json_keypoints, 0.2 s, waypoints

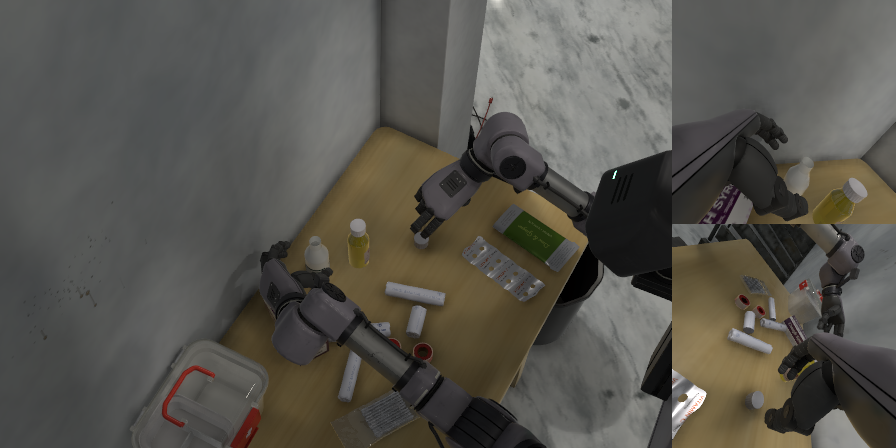R 536 -291 96, 31 -4 -95, 33 94 7, 50, tips 15 14 124, 23 79 126, 5 80 125, -11 40 66, -27 37 59. L 702 -88 139, -7 -80 -59, -100 9 0, 76, tips 15 -1 124, 25 -92 125, 5 -92 125, -11 -40 66, -27 -37 60. Base. Camera 231 619 1600, 26 -46 -85, -90 -44 -4
{"right": {"points": [499.4, -286.6, 210.6, 524.4, -324.1, 94.0, 548.0, -258.1, 99.0], "thumb": [15.1, 14.0, 124.3], "index": [23.4, 78.9, 125.5], "middle": [5.0, 79.6, 125.1], "ring": [-11.3, 39.9, 65.8], "little": [-27.0, 37.2, 59.4]}, "left": {"points": [709.9, 8.6, 210.6, 653.9, -83.5, 139.5, 749.2, -91.7, 139.3], "thumb": [14.9, -1.5, 124.2], "index": [24.6, -92.0, 125.0], "middle": [5.0, -92.3, 125.3], "ring": [-11.3, -39.9, 66.2], "little": [-27.0, -37.5, 59.7]}, "base": [0.0, 0.0, 0.000]}

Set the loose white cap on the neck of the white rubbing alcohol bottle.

{"right": {"points": [502.4, -286.7, 207.6, 526.4, -321.8, 90.7, 548.4, -260.2, 95.1], "thumb": [15.1, 17.5, 124.3], "index": [23.4, 75.4, 125.5], "middle": [5.0, 76.1, 125.1], "ring": [-11.3, 39.9, 66.4], "little": [-27.1, 37.1, 59.5]}, "left": {"points": [710.8, 5.8, 207.4, 657.8, -86.5, 136.2, 747.1, -94.2, 136.1], "thumb": [14.9, -6.0, 124.2], "index": [24.1, -87.0, 125.0], "middle": [5.0, -88.8, 125.3], "ring": [-11.2, -39.9, 65.5], "little": [-27.0, -37.5, 59.8]}}
